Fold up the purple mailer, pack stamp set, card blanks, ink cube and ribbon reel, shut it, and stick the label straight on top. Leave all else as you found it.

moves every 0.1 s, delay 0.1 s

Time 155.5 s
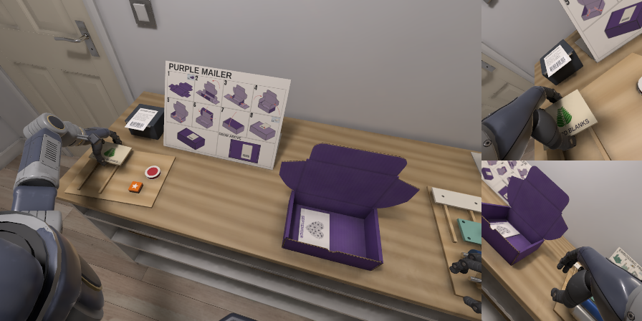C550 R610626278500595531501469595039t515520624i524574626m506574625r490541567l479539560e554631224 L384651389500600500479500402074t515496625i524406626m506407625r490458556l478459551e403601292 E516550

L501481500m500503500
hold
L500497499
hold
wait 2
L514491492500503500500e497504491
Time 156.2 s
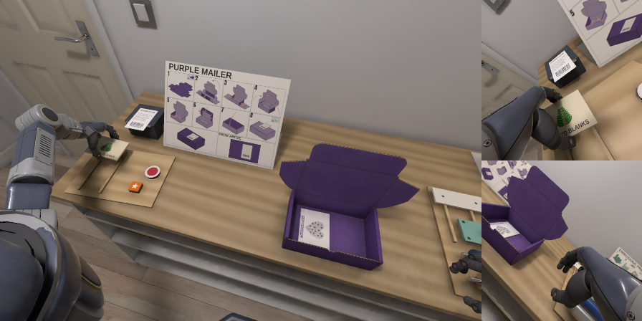C550 R610626278500595531501469595039t515520624i524574626m506574625r490541567l479539560e554631224 L384645389500600500479500402074t514496625i524406626m507408625r490457556l478458551e402599292 E516550

L528484485500506500500
L540482478500509500500t502490500
L548483474500511500500
L552488472500511500500
L553493470500511499500e509517481
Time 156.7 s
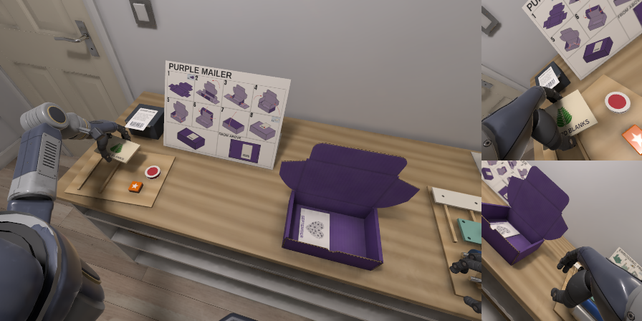C550 R610626278500595531501469595039t515520624i524574626m506574625r490541567l479539560e554631224 L400638381500600500467500406074t515496625i524406626m507408625r490457556l478458551e402606284 E516550

L552496469499512499500e510516481
L551496468499511500500e513516483
L552497467499511500500e515516484
L553497466499511499500e516516485
L552497466500510499500e517515486
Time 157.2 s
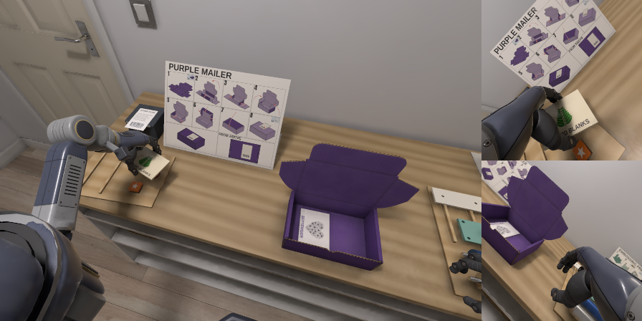C550 R610627278500595531501469595039t515520624i524574626m506574625r490541567l479539560e554631224 L429636364499600500447500415074t515496625i524406626m507408625r490457556l478458551e409616273 E516550

L551497467500510499500
L552498468499511500500
L553498468499511500500
L553498468500511499500
L552498470500512499500e514506496
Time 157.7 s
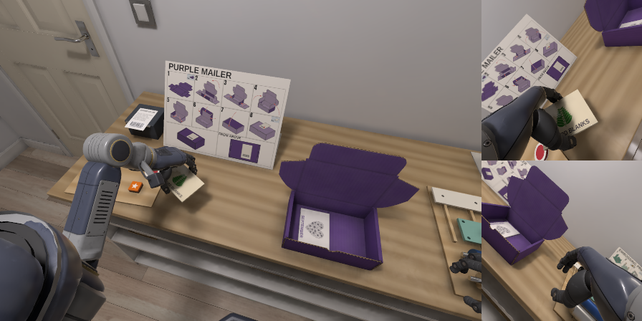C550 R610626278500595531501469595039t515520624i524574626m506574625r490541567l479539560e554631224 L458634346500600500432500427074t515496625i524406626m507408625r490457556l478458551e420623267 E516550

L552498472499513500500
L553499474500514500500
L555499476500514500500
L555499479500515499500
L556499483500518499500
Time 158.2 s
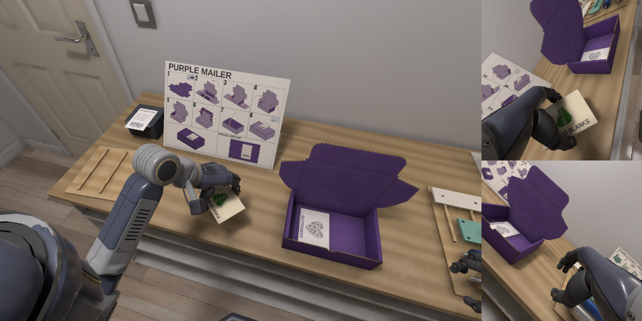C550 R610626278500595531501469595039t515520624i524574626m506574625r490541567l479539560e554631225 L488634331499600500415500447074t515496625i524406626m507408625r490457556l478458551e426626269 E516550

L556499487500520500500e502486548
L551500491500522499500e506482550
L544500493500525499500
L540500494500526499500
L539499496500526499500
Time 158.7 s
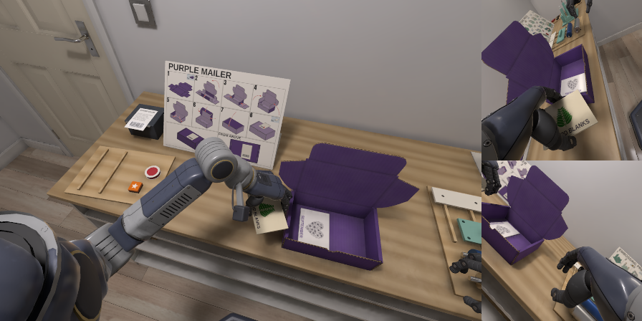C550 R610626278500595531501469595039t515520624i524574626m506574625r490541567l479539560e554631224 L517634324499600500401499485074t515496625i524406626m507408625r490457556l478458551e430618294 E516550

L544499496500524499500
L550501496500520498500
L552509497500511499500t500489500
L549518498500503499500e537490512
L531527499e521499501
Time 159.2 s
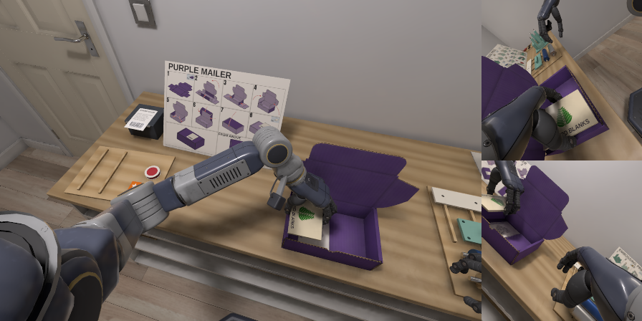C550 R610626278500595531501469595039t515520624i524574626m506574625r490541567l479539560e554631224 L543636321499600500403499524074t515496625i524406626m507408625r490457556l478458551e448607311 E516550

L510532500e506508492
L500530501e499510490
L498525500
L498518500
L499512500
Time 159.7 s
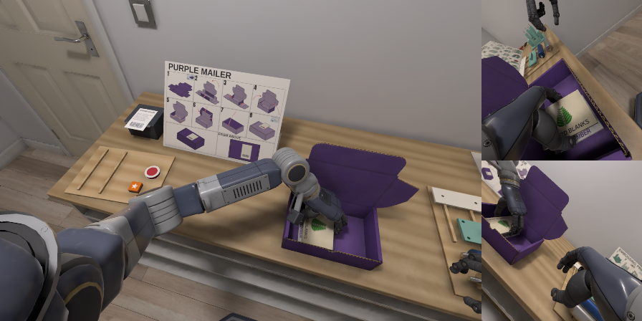C550 R610626278500595531501469595039t515520624i524574626m506574625r490541567l479539560e554631224 L552652321500600499403500524074t515496625i524406626m507408625r490457556l478458551e454610309 E516550

L499507500
hold
hold
Lt500495500i500504500m500501499
Lt500501500i500501500m500501500
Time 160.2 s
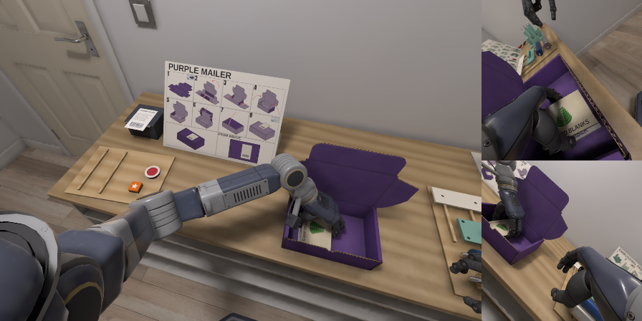C550 R610627278500595531501469595039t515520624i524574626m506574625r490541567l479539560e554631225 L552655321500600500403500524074t515496625i524406626m507408625r490457556l478458551e454611308 E516550

Lt500502500i500498500m500498500
Lt500503500i500497500m500497500
Lt500504500i500497500m500496500
Lt500509500i500495500m500494500r500501502l500501501
Lt500511499i500495500r500500504l501503503
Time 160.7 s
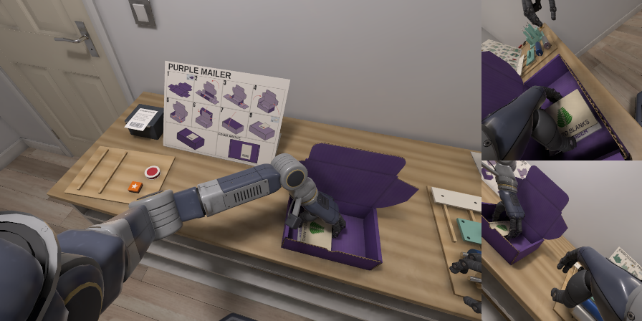C550 R610627278500595531501469595039t515520624i524574626m506574625r490541567l479539560e553631224 L552655321500600500403500524080t515499625i524403625m507404625r490457556l478458551e454611308 E516550

Lt501511499i500498500r500501504l501502505
Lt501508499r500503504
Lr500503504l500500502
Lt500499500r500500503l500500502
Lt500497501r500499503
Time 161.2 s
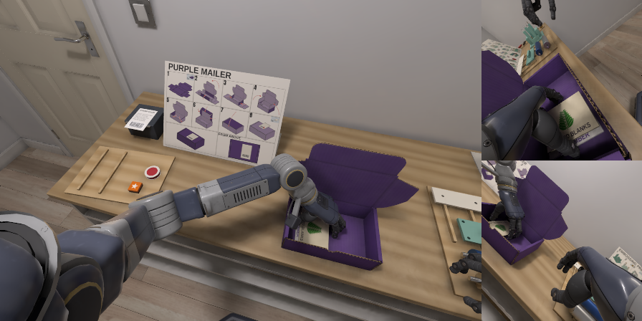C550 R610627278500595531501469595039t515520624i524574626m506574625r490541567l479539560e553631224 L552655321500600500403500524096t515511623i524400626m507400625r490460562l479461556e454611308 E516550

L499496499t500496501r500500502l500500502
L499491499r500500502
L499482500l500500502
L499473500r500500501
L492465499
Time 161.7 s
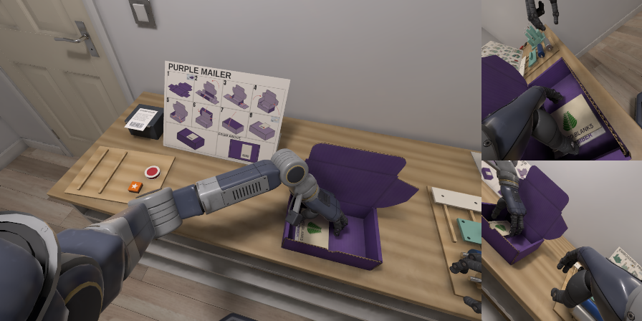C550 R610627278500595531501469595039t515520624i524574626m506574625r490541567l479539560e553631224 L552651321500600500403500524092t515507624i524400626m507400625r490459565l478461558e453610309 E516550

L477460499e484492508
L473468499500496500500
L481484500500490500500l501500500
L488495500500484500500
L487498500500479500500
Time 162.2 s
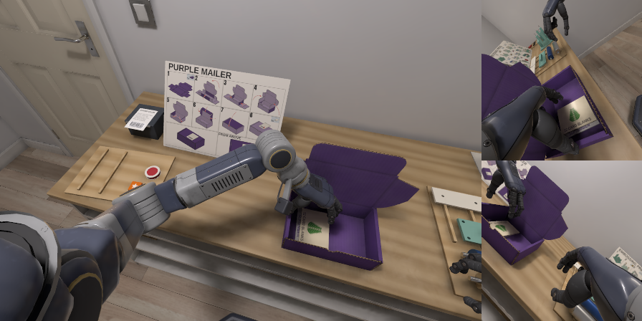C550 R610626278500595531501469595039t515520624i524574626m506574625r490541567l479539560e554631224 L542635321500600500401500513092t515507624i524400626m507400625r490459566l479461559e447608311 E516550

L484498500500475500500
L481498501500474500500
L479498501500475500500
L477499501500476501500e490512481
L474499502500476501500e490512479
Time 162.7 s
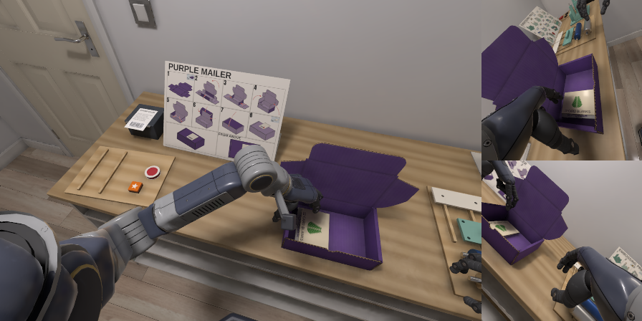C550 R610626278500595531501469595039t515520624i524574626m506574625r490541567l479539560e554631224 L534634322501600500404501471092t515507624i524400626m507400625r490459566l479461559e440616300 E516550

L470499503500475500500e491514474
L464499504500475500500
L458499505500475501500
L452499506500477501500
L445500508500480501500
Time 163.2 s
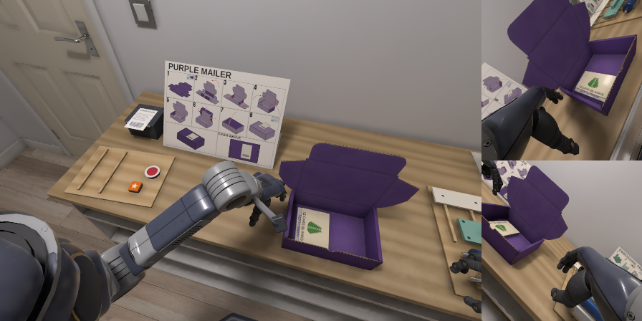C550 R610626278500595531501469595039t515520624i524574626m506574625r490541567l479539560e554631224 L515633325501600500429501429092t515507624i524400626m507400625r490459566l479461559e435624283 E516550

L442501511500484501500e505511448
L442501513500488501500e510507457
L442502516500491501500e512504469
L443503518499493501500e506501483
L444503518499493501500e494498495
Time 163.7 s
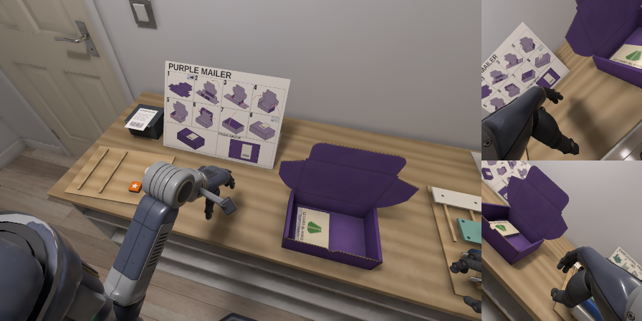C550 R610626278500595531501469595039t515520624i524574626m506574625r490541567l479539560e554631225 L484634332501600500453501412092t515507624i524400626m507400625r490459566l479461559e439630258 E516550

L444502519500494501500e483497501
L444502519500494500500e476495504
L445502519500494500500e474494505
L445503519500494501500e474492505
L445503519501494500500e474491505
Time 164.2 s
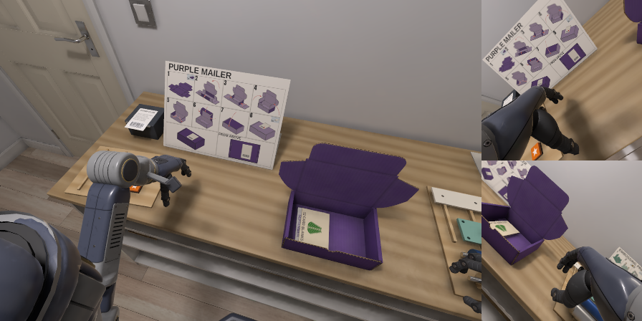C550 R610627278500595531501469595039t515520624i524574626m506574625r490541567l479539560e554631225 L450636344500600499465500406092t515507624i524400626m507400625r490459566l479461559e430628258 E516550

L445505518501493500500e476491504
L445508517500492500500
L451510515500493500500
L460512512501495501500
L471511509501496501500
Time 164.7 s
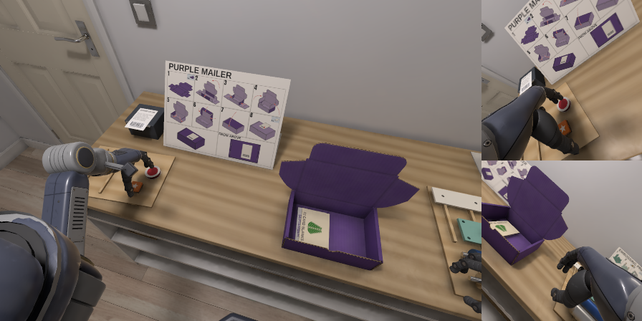C550 R610626278500595531501469595039t515520624i524574626m506574625r490541567l479539560e554631224 L422640354501600500478500403092t515507624i524400626m507400625r490459566l479461559e418623261 E516550

L481508506500497500500
L489504503500498501500
L495501500
hold
hold
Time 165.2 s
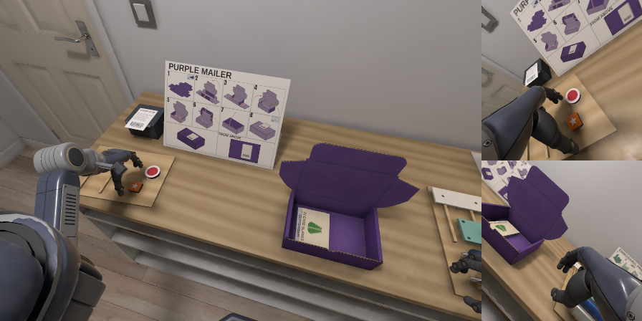C550 R610626278500595531501469595039t515520624i524574626m506574625r490541567l479539560e554631224 L414643357500600500481500402092t515507624i524400626m507400625r490459566l479461559e415622261 E516550

hold
L501505499500498500500t500491500i500508500m500509500
L502511499500497500500t500488500i500512500m500512500
L502512498t500489500i500511500m500512500
L501512498500499500500t499490500i500510500m500510500
L500512499t499495500i500504500m500505500e512505498
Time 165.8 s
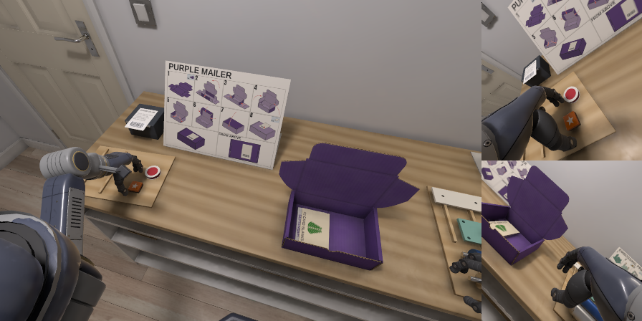C550 R610626278500595531501469595039t515520624i524574626m506574625r490541567l479539560e554631224 L414647357500600500484500401070t516496625i524410626m507411625r490459566l479461559e418623260 E516550

L500512499t500495500i500504500m500504500e513505499
L500511499t500499500i500499500m500501500
L500510499t500495500i499502500m500503500r500500499l500500499
L500507499t500500499i499500500m500501500r500500501l500500501
L500505499t500496500i500503500m500503500r500500499l500500499
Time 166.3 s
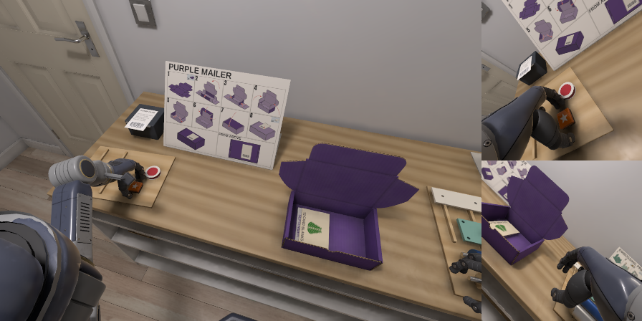C550 R610627278500595531501469595039t515520624i524574626m506574625r490541567l479539560e554631224 L414654356500600500485500401059t515490625i524415626m507417625r490459566l479461559e423625260 E516550

Lt500501500m500499500r500500501l500500501
Lm500499500
Lt500501500
hold
Lt500496500i500504500m500504500
Lt500495500i500505500m500505500
L500501499500500500500t500495500
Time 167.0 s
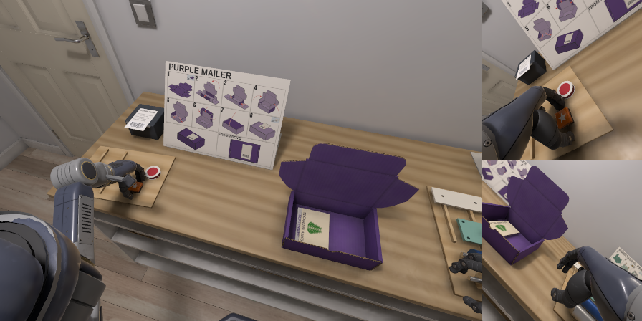C550 R610627278500595531501469595039t515520624i524574626m506574625r490541567l479539560e554631225 L414655357500600500485500401054t515487624i524417626m507419625r490459566l479461560e424626259 E516550

Lt500496500m500505500
Lt500496500i500504500m500505500
Li500505500m500505500
Lt500496500m500505500
Lt500496500m500505500
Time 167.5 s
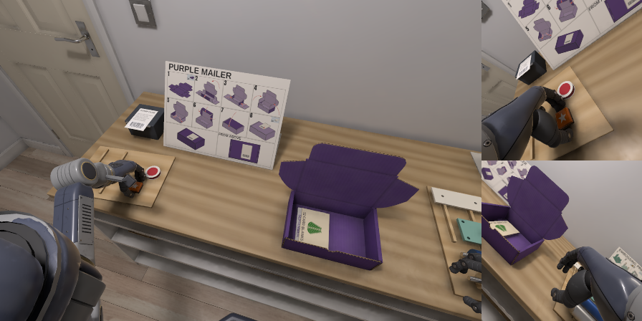C550 R610627278500595531501469595039t515520624i524574626m506574625r490541567l479539560e554631225 L414655357500600500485500401045t515483625i524419626m507427625r490459566l479461560e424626259 E516550

Lt500496500i500505500m500505500
Lt500495500i500506500m500505500
Lt500495500m500505500
Lt500495499i500507499m500502500
Lt500499500i499507500m499500500
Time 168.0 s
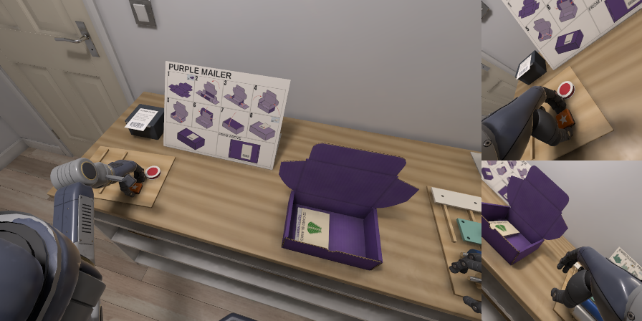C550 R610627278500595531501469595039t515520624i524574626m506574625r490541567l479539560e554631225 L414655357500600500485500401037t515480625i524422626m507433626r490459566l479461560e424626259 E516550

Li499507500m500499500
Li500505500
Li500507500
Li500508499
hold
Li500509499
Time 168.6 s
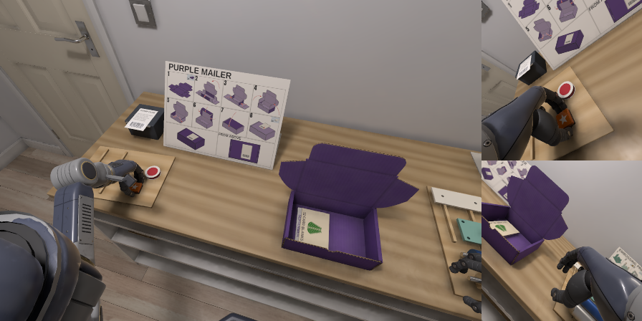C550 R610627278500595531501469595039t515520624i524574626m506574625r490541567l479539560e554631225 L414655357500600501485501401034t515480625i524429626m507432626r490459566l479461560e424626259 E516550

Lt500496499i500502499m500502499
Lt500492498i499503499m500504498r500500499l500500499
Lt501487497i499505498m499506498r500500497l501500497
Lt501485497i499507498
Lt501487498r500500497
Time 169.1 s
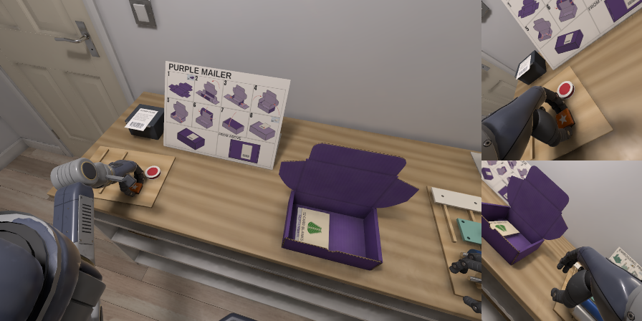C550 R610627278500595531501469595039t515520624i524574626m506574625r490541567l479539560e554631225 L414655357500600500485500401030t515478624i524433625m507433625r490459565l479461559e424626259 E516550

Lr500500497l501500497
Lm500506498
Lr500500497
Lr500500497l500500498
hold
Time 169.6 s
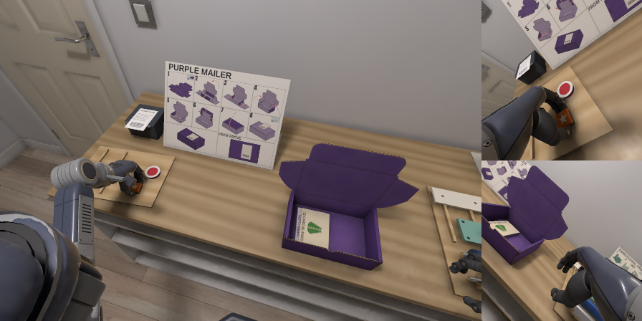C550 R610627278500595531501469595039t515520624i524574626m506574625r490541567l479539560e554631225 L414655357500600500485500401029t515477624i524433625m506433625r490460560l479461555e424626259 E516550

Lr500499497l500499498
L500500499
L500497499
L500493499r499499499l500499499
L500487499
L500483499
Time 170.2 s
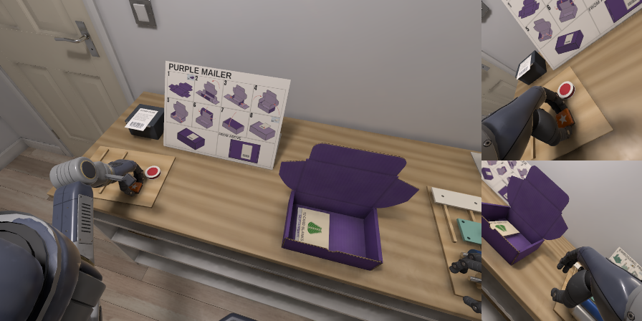C550 R610627278500595531501469595039t515520624i524574626m506574625r490541567l479539560e554631224 L414654357500600500485500401030t515477625i524433625m506433625r490459557l479460552e423626259 E516550

L500480499r500499499l500499499
L500480499
L500487499
hold
hold
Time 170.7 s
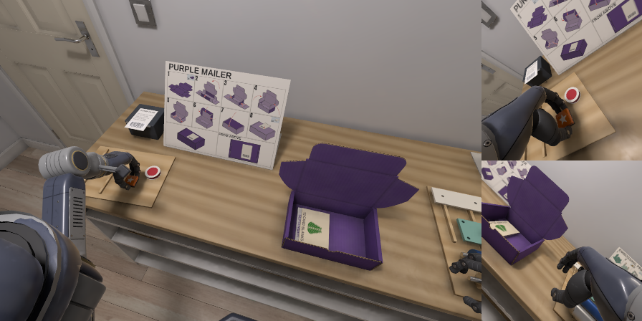C550 R610627278500595531501469595039t515520624i524574626m506574625r490541567l479539560e554631225 L414645356500600500485500401030t515477625i524433625m506433625r490458556l478458551e420624261 E516550

hold
L513492495500502500500
L528484490500504500500
L542481486500506500500e508505497
L551482483500507500500e511506496
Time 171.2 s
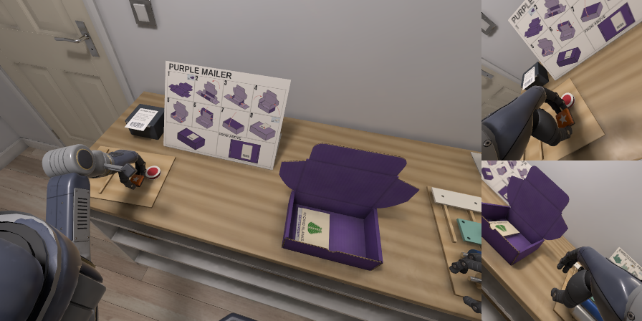C550 R610627278500595531501469595039t515520624i524574626m506574625r490541567l479539560e554631224 L422640354500600500481500402030t515477625i524433625m506433625r490458556l478458551e422625261 E516550

L555487480500508500500e518507496
L557493480500509499500e523508495
L556495480500509499500e525507494
L555496479499508500500e525506494
L555497479500508500500e523505495
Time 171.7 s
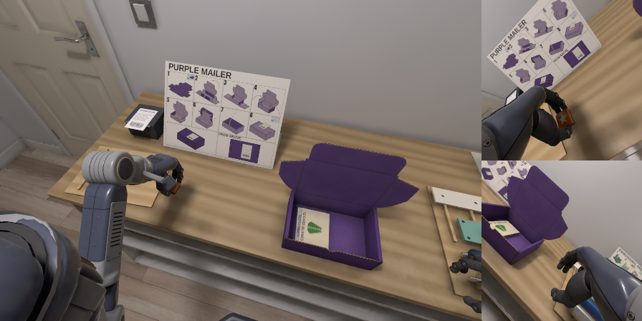C550 R610626278500595531501469595039t515520624i524574626m506574625r490541567l479539560e554631224 L450635344500600500467500406030t515477625i524433625m506433625r490458556l478458551e432629258 E516550

L555497479500509500500e520504495
L556497479500509500500e514502498
L557498480500509499500
L556498481500508499500
L556498482500508500500
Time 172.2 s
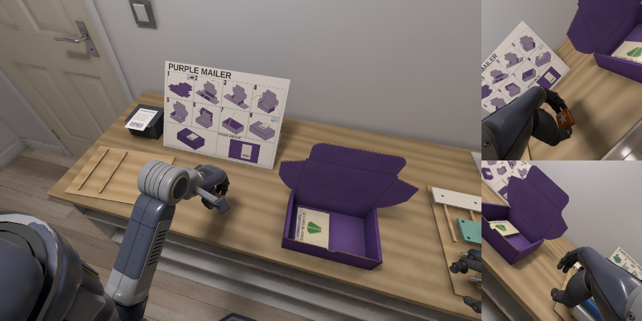C550 R610627278500595531501469595039t515520624i524574626m506574625r490541567l479539560e554631225 L485634332500600500450500413030t515477625i524433625m506433625r490458556l478458551e441630257 E516550

L556500484500509500500
L557500486500509499500
L557499487500510499500e504487555
L557499487500511499500e514484553
L558500488500511499500e524483547
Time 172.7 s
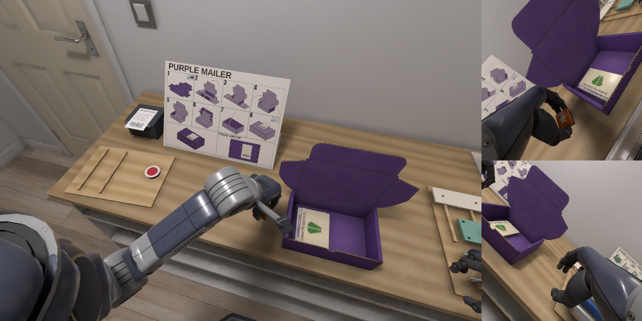C550 R610626278500595531501469595039t515520624i524574626m506574625r490541567l479539560e554631224 L517634324499600500436500424030t515477625i524433625m506433625r490458556l478458551e436625281 E516550

L559500489500511499500e532482541
L558500490500510499500e537481534
L558500491500509499500e540480528
L558500492500507499500e543479522
L557502494500505499500e545480515
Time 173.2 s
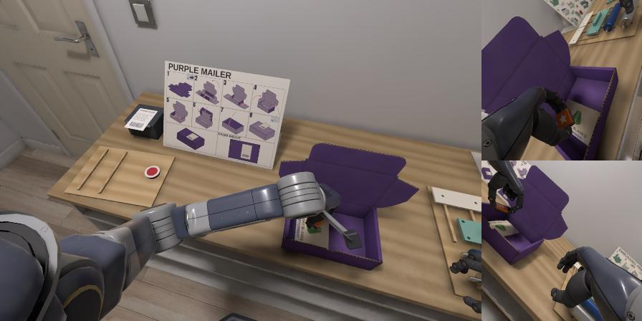C550 R610626278500595531501469595039t515520624i524574626m506574625r490541567l479539560e554631224 L550634317499600500422499437030t515477625i524433625m506433625r490458556l478458551e455615303 E516550

L553512497e540484506
L545523499e533490498
L526530500e516500494
L508532501e501507492
L499531501e495509492
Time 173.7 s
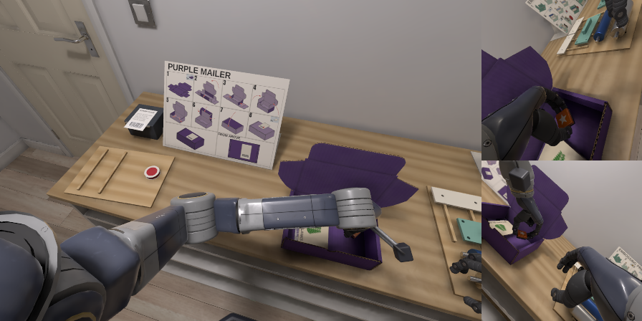C550 R610627278500595531501469595039t515520624i524574626m506574625r490541567l479539560e553631224 L573645315499600500420499440029t515477625i524433625m506433625r490458556l478458551e474608306 E516550

L497526501
L498519501
L499512500
L499505500
hold
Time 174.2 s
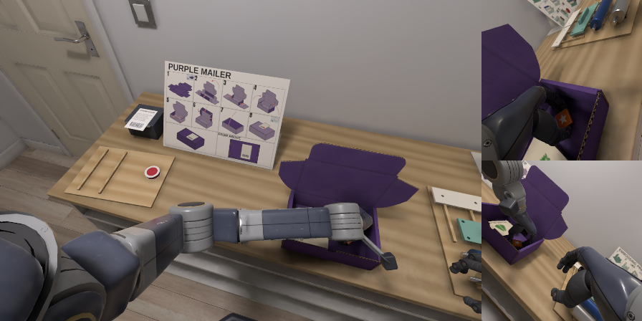C550 R610627278500595531501469595039t515520624i524574626m506574625r490541567l479539560e553631224 L573656316500600500420500440030t515477625i524433625m506433625r490458556l478458551e473611302 E516550

hold
Lt500494499i499503499m500503499
Lt499500500i500501500m500501500
Lt500502500i500498500m500498500
Lt500503500i500497500m500497500
Lt500504500i500496500m500496500
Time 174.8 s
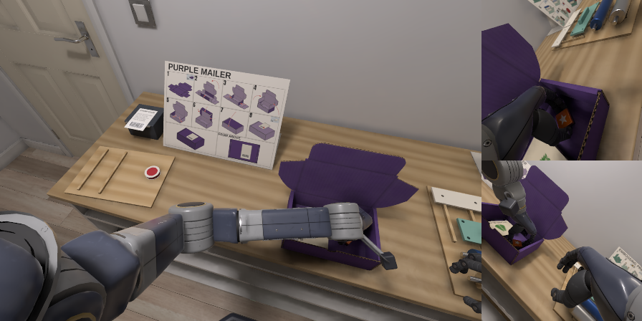C550 R610627278500595531501469595039t515520624i524574626m506574625r490541567l479539560e553631224 L573656316500600500420500440032t515479625i524432625m506432625r490458556l478458551e473611302 E516550

Lt500508500i500491500m500491500r500501502l500501501
Lt500517500i500481500m500484500r500503503l501503503
L499500499t500523499i500475499m500483500r500502506l501502505
Lt500515499i499477498m500482500r500501504l500501503
Lt500504499i499488498m500486499r500500503l500500502
